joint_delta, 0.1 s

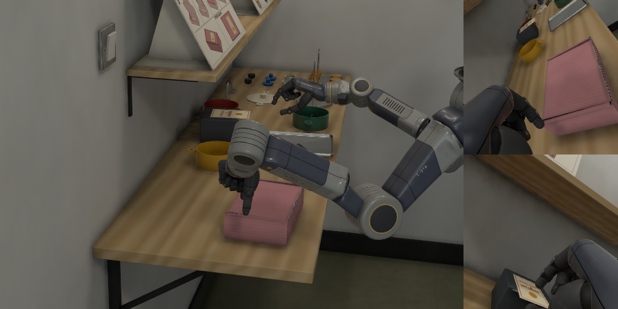R joints 36 24 -18 85 60 -36 -42, 653 -297 125, 71 21 -67, 68 2 73, 11, tips 15 28 124, 15 65 125, 6 43 74, -10 40 66, -21 39 60. L joints 41 53 -7 65 58 -114 -73, 520 364 127, 8 -16 -98, -44 88 -17, 24, tips 15 -20 124, 15 -73 125, 7 -43 74, -10 -40 66, -22 -39 60. Torso joints 511. Base. Camera 37 1744 799, 33 -87 -36, -93 -36 2

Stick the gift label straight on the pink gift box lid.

R505563513377628516373501t500500500i500500501m500500500r500500500l500500500 L500500501499500500501501t500500500i500500500m500500500r500500500l500500500 B500500500
